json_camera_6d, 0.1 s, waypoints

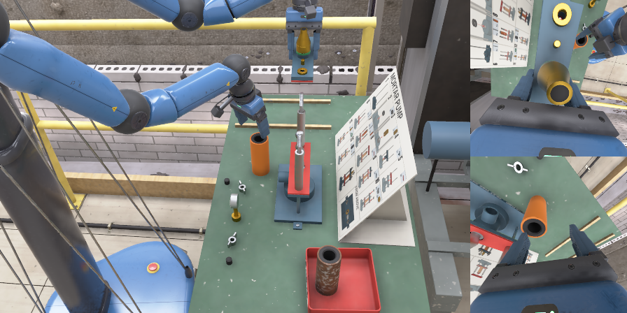R 53 -88 1390, 23 60 77, -68 -47 57, 80. L 188 -282 1329, 4 88 48, -99 -3 15, 56. Base. Camera 1048, -8 -72 -68
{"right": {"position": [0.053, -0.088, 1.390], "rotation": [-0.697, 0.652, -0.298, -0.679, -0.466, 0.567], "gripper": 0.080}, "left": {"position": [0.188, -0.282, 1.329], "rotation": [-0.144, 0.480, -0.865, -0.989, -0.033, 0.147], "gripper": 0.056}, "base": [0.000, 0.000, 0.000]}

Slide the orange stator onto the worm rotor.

{"right": {"position": [0.066, -0.074, 1.379], "rotation": [-0.701, 0.649, -0.296, -0.675, -0.469, 0.570], "gripper": 0.080}, "left": {"position": [0.187, -0.284, 1.327], "rotation": [-0.146, 0.475, -0.868, -0.988, -0.031, 0.149], "gripper": 0.041}, "base": [0.000, 0.000, 0.001]}
